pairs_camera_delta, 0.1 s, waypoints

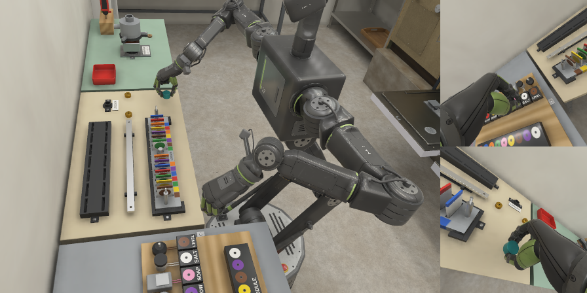R -230 -227 1532, -10 73 67, -99 -5 -8, 26, tips 15 25 124, 23 65 126, 6 66 125, -10 40 60, -21 39 54. L -14 161 924, -10 73 67, 96 -12 27, 0, tips 15 -42 124, 24 -50 125, 6 -50 125, -10 -42 60, -22 -40 55. Base. Camera 947, 9 -73 -67

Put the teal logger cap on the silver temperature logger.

R: position x=+3 y=-21 z=-24 rotation rx=+0.0 ry=+0.0 rz=-0.1 grip=-14 thumb thumb_x=+3 thumb_y=+30 thumb_z=-10 index index_x=-2 index_y=-16 index_z=-5 middle middle_x=+0 middle_y=-14 middle_z=-6 ring ring_x=+0 ring_y=+0 ring_z=-1 little little_x=+0 little_y=+0 little_z=-1 | L: position x=+0 y=+1 z=+0 thumb thumb_x=+0 thumb_y=-2 thumb_z=-1 index index_x=-1 index_y=+1 index_z=+0 middle middle_x=+0 middle_y=+1 middle_z=-1 ring ring_x=+0 ring_y=+0 ring_z=-1 little little_x=+1 little_y=+1 little_z=-1 | base forward=+0 left=+0 turn_left=-0.1
